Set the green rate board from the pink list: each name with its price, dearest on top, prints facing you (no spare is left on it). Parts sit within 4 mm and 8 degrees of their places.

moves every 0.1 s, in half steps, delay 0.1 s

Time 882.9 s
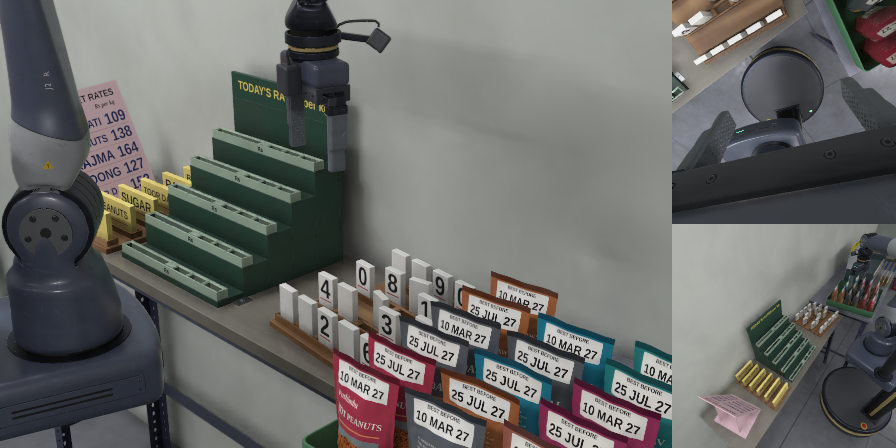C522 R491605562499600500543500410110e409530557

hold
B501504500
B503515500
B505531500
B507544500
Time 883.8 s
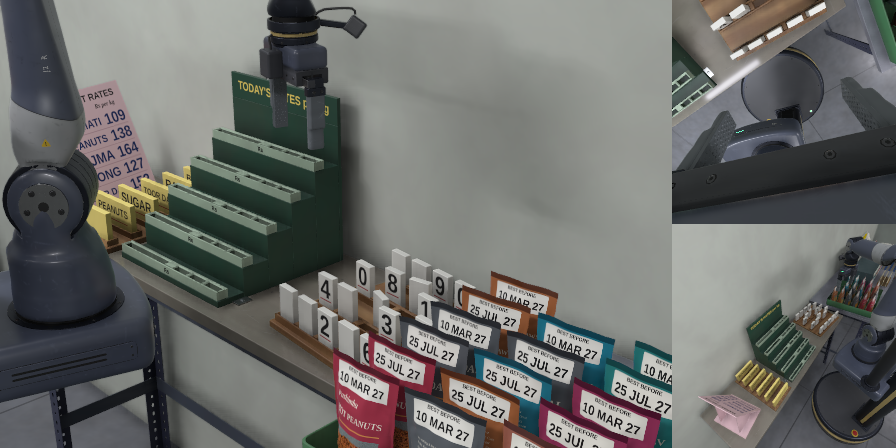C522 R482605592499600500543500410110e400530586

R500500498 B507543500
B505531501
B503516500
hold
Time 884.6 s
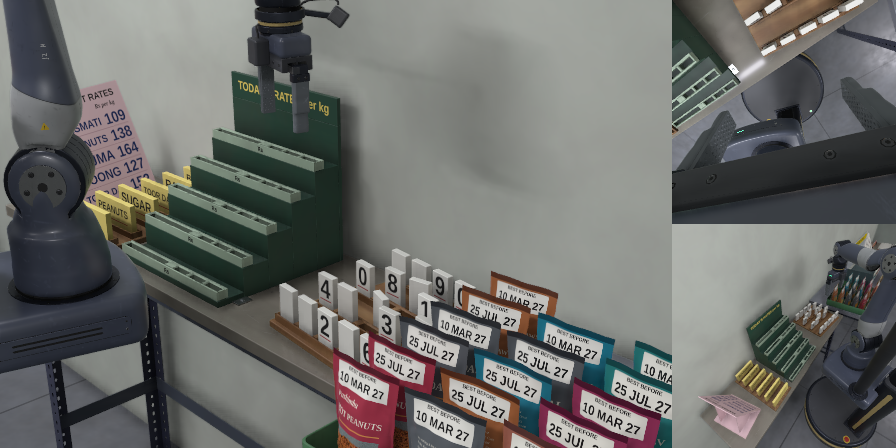C522 R478606605499600500543500410110e396530600

hold
R502502498500500500460
R512510499500504500460
R524522499500510500460
R540544499500520500460
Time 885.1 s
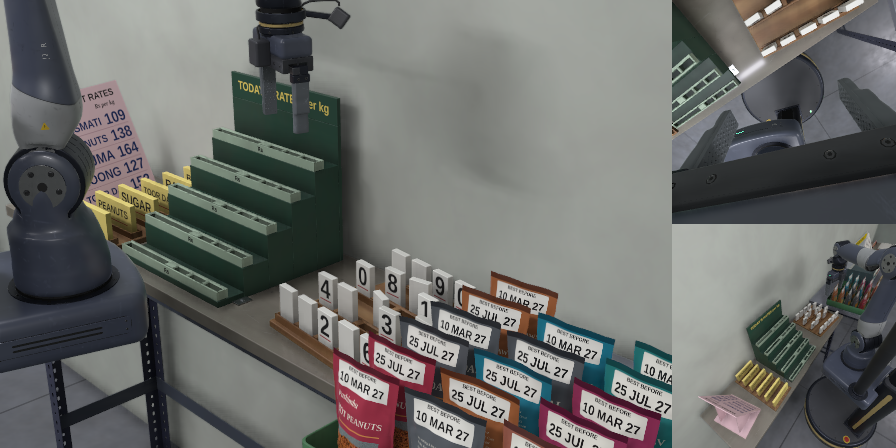C522 R479606605499600500542500409100e398530600

R551566496500532500460
R557578497500542500460
R559582497500548498460
R561584497500552498463
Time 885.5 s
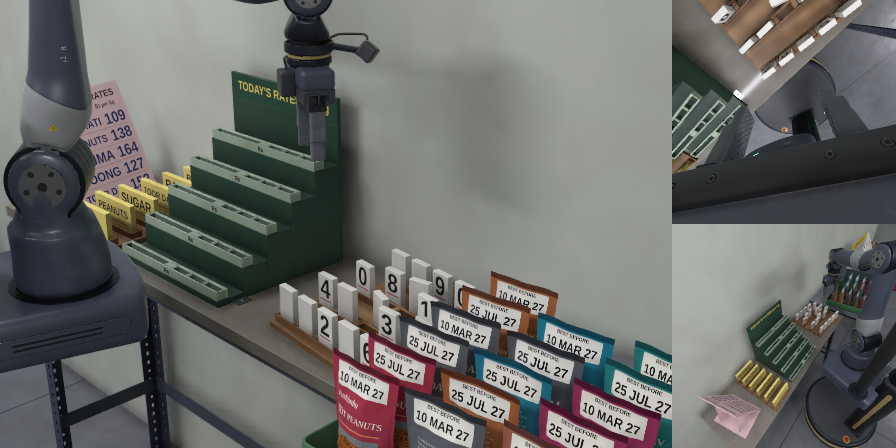C522 R491622605499600499517500401060e416533601

R561584497500558498500
R561584497500562498500
R561582497500560498500
R563584498500560500500
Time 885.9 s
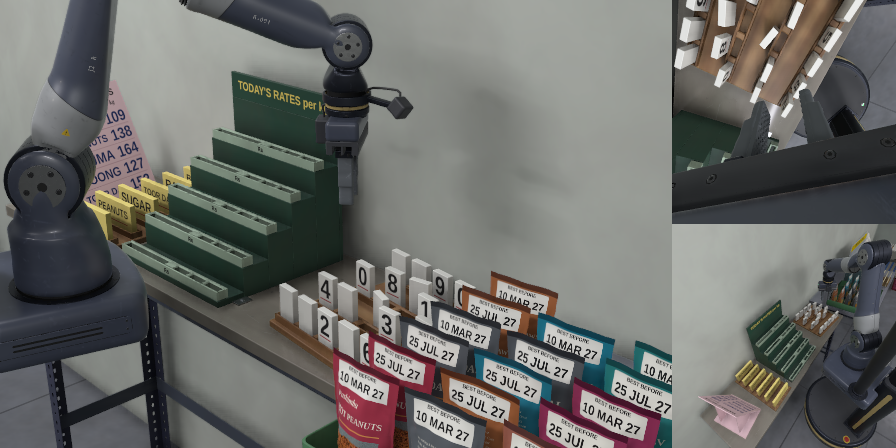C522 R504640605499600499474499404027e434540602

R563582496500560498500
R565578496500556498500
R567574496502550498500
R567572494502544498500
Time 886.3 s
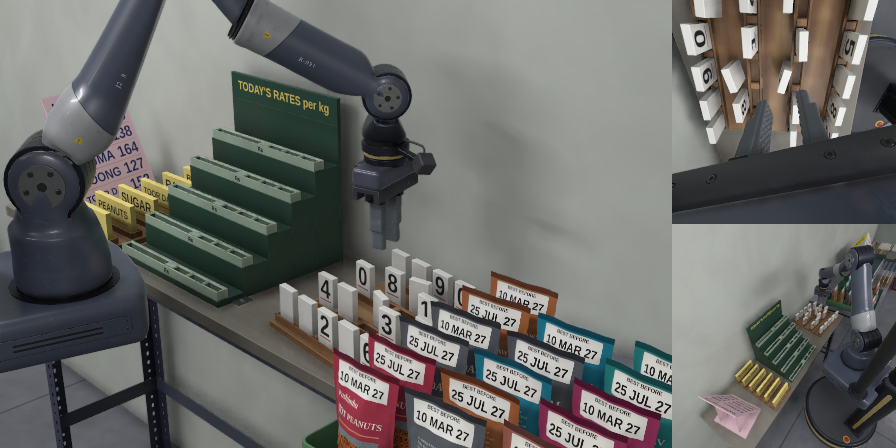C522 R517656605499600499439499420027e448548602

R559564493500536498500
R541552495500524498500
R520538498500514498500
R506518499
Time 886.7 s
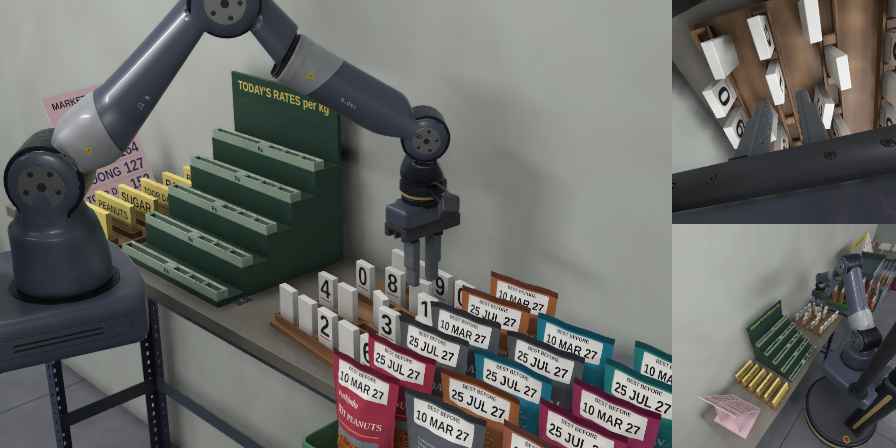C522 R530671604499600500419500441027e463562602

R500502500500502500500
hold
R498498500
hold
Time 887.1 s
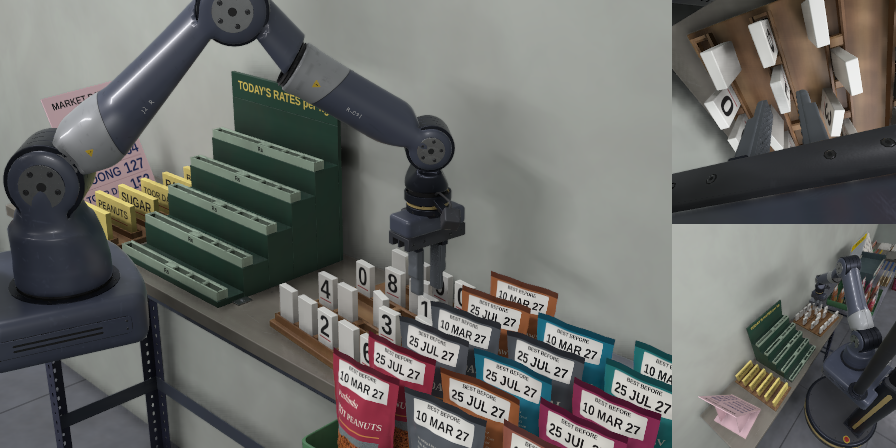C522 R530673604499600500418500442027e464562602

hold
R496498498
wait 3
R502510502
R505522505498498498500
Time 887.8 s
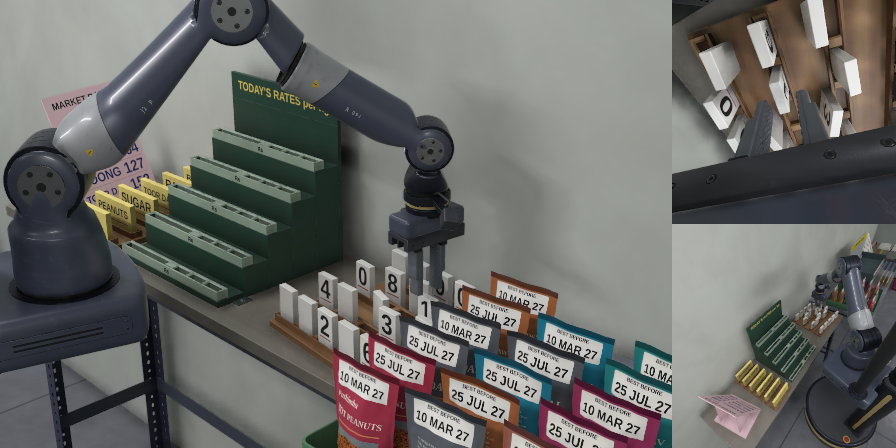C522 R530674604500600500418500442027e464563602

R503530504
R500528502
R498520500
R498514498
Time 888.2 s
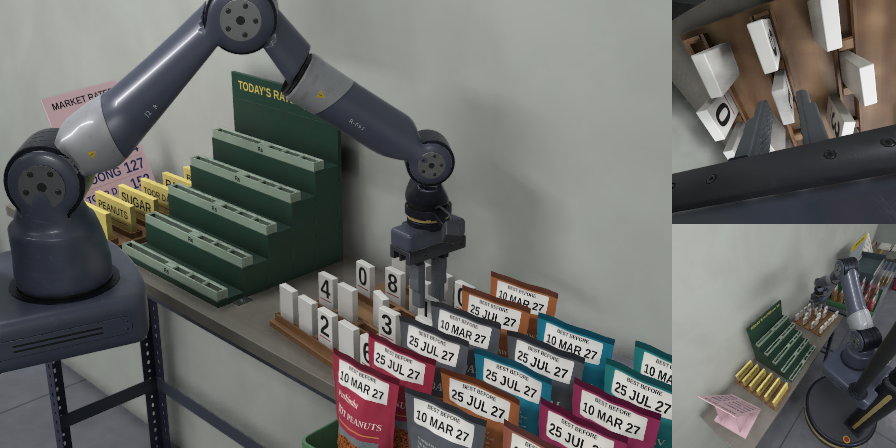C522 R531680604500600499419500441027e466566602

hold
hold
R500498500500500500473
hold
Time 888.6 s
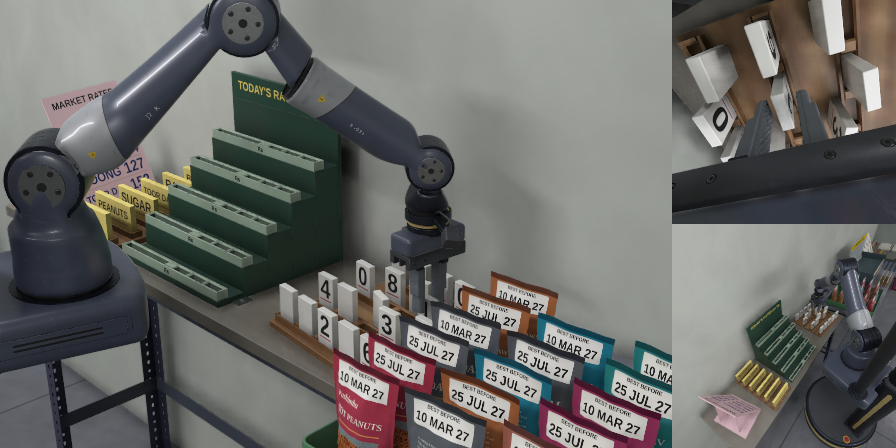C522 R531680604500600499419500441023e467567602

R498498500
hold
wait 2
R498496500
R498480500
